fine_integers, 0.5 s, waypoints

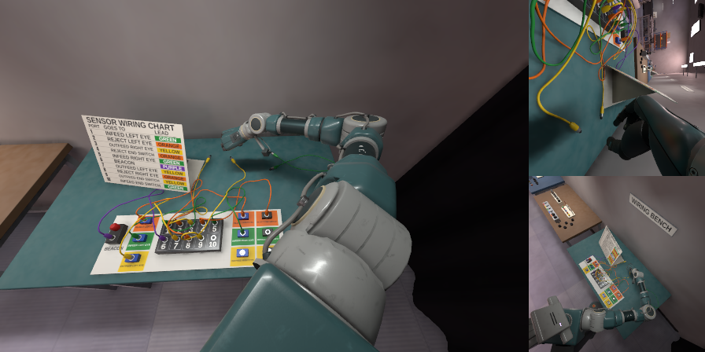R 557 -418 134, 57 -28 -77, 40 92 -4, 12, tips 15 28 124, 15 66 126, 6 44 75, -10 40 66, -21 39 59. Base. Head -53 55. Camera 96 -64 706, 35 -45 -82, -80 -61 0
55666,-41841,13386,4861,24188,-2220,1181,1498,2774,12411,1529,6555,12567,645,4356,7451,-1004,3990,6593,-2111,3911,5932,0,0,0,-9193,9570

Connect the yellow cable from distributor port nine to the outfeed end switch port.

56803,-43174,5205,3537,22262,-1673,1201,1496,2629,12411,1523,6695,12566,612,4373,7442,-1009,3980,6585,-2163,3910,5877,-3,6,0,-9190,9545
